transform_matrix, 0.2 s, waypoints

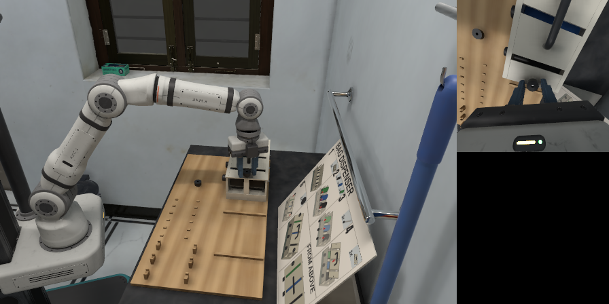R 642 -152 949, 0 0 -100, 100 -1 0, 33. Base. Camera 337 -988 1551, 24 82 -51, 96 -28 0
matrix: 0.013 1.000 0.000 0.642 1.000 -0.013 0.002 -0.152 0.002 0.000 -1.000 0.949; gripper: 0.033
base: 0.000 0.000 0.000

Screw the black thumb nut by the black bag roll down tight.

matrix: -0.450 0.893 -0.001 0.643 0.893 0.450 0.002 -0.152 0.002 0.000 -1.000 0.948
